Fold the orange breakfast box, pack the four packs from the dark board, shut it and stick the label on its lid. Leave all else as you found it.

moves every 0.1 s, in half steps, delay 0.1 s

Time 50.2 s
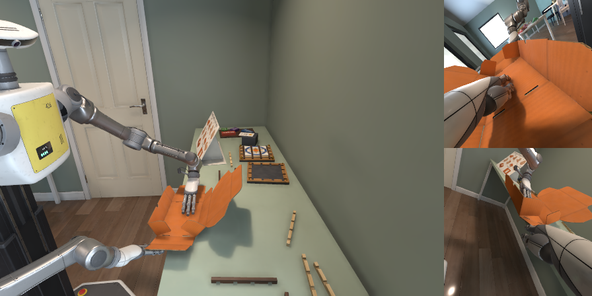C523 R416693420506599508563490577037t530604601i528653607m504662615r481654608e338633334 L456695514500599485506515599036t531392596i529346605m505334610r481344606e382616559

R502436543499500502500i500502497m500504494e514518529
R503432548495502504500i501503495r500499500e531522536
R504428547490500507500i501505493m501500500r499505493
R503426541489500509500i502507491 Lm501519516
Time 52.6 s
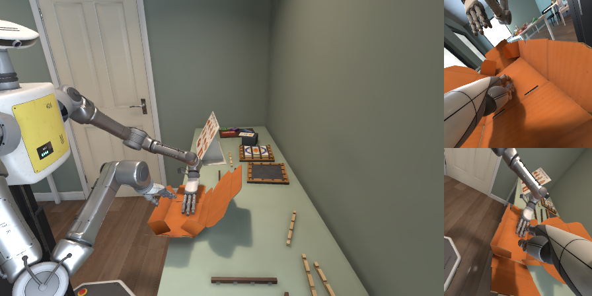C523 R434645439497599489531511594062t521566629i527640620m506648626r483648615e392629351 L456695514500599485506515599036t531393596i529346605m505334610r481344606e382616559

Rm501465510r506470516
Rt494458495i499486506r504481508 Lt500500501
Rt498483496r502488503
Rm500498500r500494501 Lm500519517
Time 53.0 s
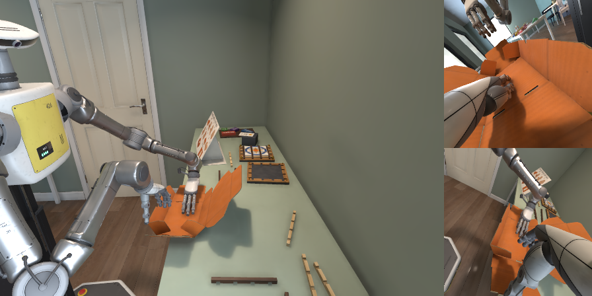C523 R434645439497599489531511594103t509494634i525613634m506614636r489618631e392629351 L456695514500599485506515599036t531392596i529346605m505334610r481344606e382616559

Rt500502500i500495501m500498500r500495500 L493510503t500501500
Rt501507501i500492501m500495500r500493500 L490486503516496502500t500501501
Rt502510501i500493501m500492500r500491500 L485458504522490501500t499502503
Rt501504500i500495500m500490500r500490500 L481434509523486502500t499502504i500499499
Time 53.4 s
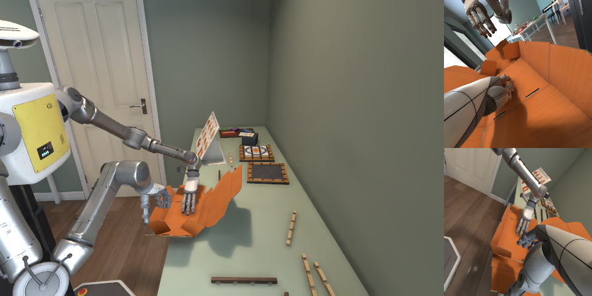C523 R434645439496599489531511594095t510496634i525606636m506609636r489609631e392629351 L455692515500599488504512599034t531393597i529346605m504340616r481344606e381616561

R498498503t500502500i500496500m500496500r500494500 L478424514519486501500t499502503m501514511
R509504521503496500500t500502500i500496500m500496500r500496500 L484432533517490500500m500499500
R522510545506492499500t501503500i500497500m500497500r500498500e519502538 L490452556514492500500m500487490
R536514570507486497500e533500558 L496468593513494502500m500484486
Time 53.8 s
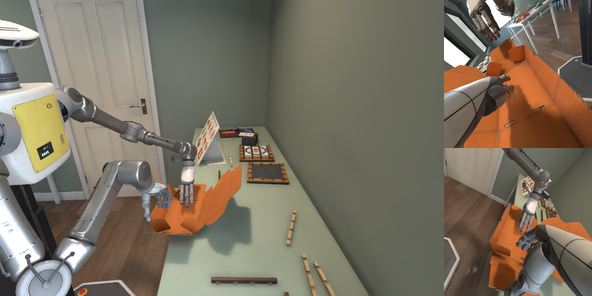C523 R436646444497600491529510595083t510501634i525600636m506601636r489601631e394629355 L452678522500600502495498600032t531395601i529345604m505348624r481344606e373608573

R545516588508484499500t500508500i500495500m500498499 L498474621513494502500
R549520596508482499500t500499500i500499500m500499500 L499476636516496502500m500494493
R549524593510482497500t500503500i500498500m500498500 L501476638516496502500m500496495
R541538581510486497500t500497499i500502500m500501500 L515480624513496502500
